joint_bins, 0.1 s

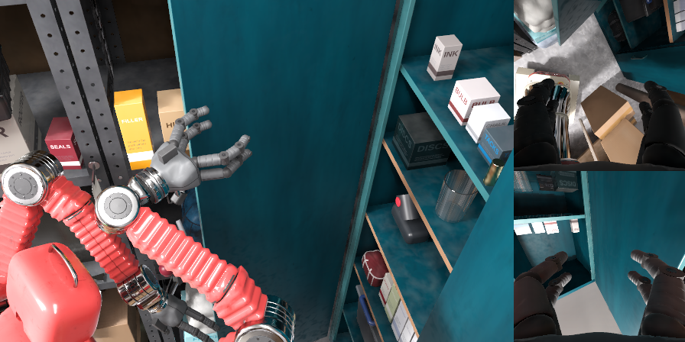R joints 151 29 -64 101 -135 106 149, 475 -163 1462, 98 -20 9, 20 98 1, 92, tips 18 -54 147, 18 54 146, -18 54 147, -18 -54 147. L joints 161 -2 -118 128 -77 25 43, 339 -116 857, 23 -35 -91, 16 -91 39, 126, tips 18 74 147, 18 -74 147, -18 -74 147, -18 74 147. Torso joints 245. Camera -54 -607 2084, 56 39 -72, 57 -82 -1

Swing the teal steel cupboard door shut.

134 117 122 119 124 126 131 187 128 128 128 128 128 128 128 128 128 128 128 128 128 128 128 128 128 128 128 255 128 128 128 128 128 128 128 128 128 128 128 128 128
